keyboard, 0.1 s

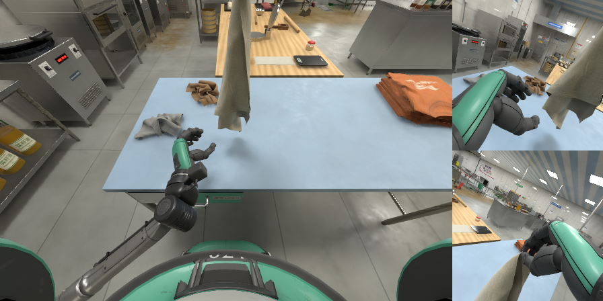R 25 15 407, 39 79 47, 67 -60 44, 0, tips 17 46 121, 21 57 125, 4 55 124, -13 53 122, -27 56 109. L -61 336 292, 52 39 76, 72 29 -64, 40, tips 15 -20 124, 21 -74 126, 4 -74 125, -12 -75 122, -28 -77 109. Base. Head 0 48. Camera 1324, 0 80 60, 100 0 0

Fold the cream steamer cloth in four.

R> a3 w1 L> d6 r1 w1 q2 l2
